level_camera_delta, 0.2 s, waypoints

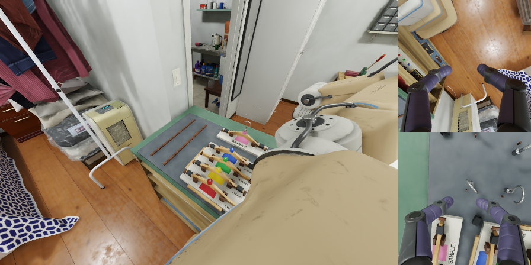R 445 515 401, 18 98 -4, -49 6 -87, 36, tips 0 -27 146, 0 27 146. L -436 421 -30, 0 100 -1, -91 0 -42, 41, tips 0 29 146, 0 -29 146. Base. Head -48 43. Camera 649, 0 68 73, 100 0 0

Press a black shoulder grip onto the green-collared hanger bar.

R561513497497498491501t500499500i500500500 L500500500i500499500 B500500500
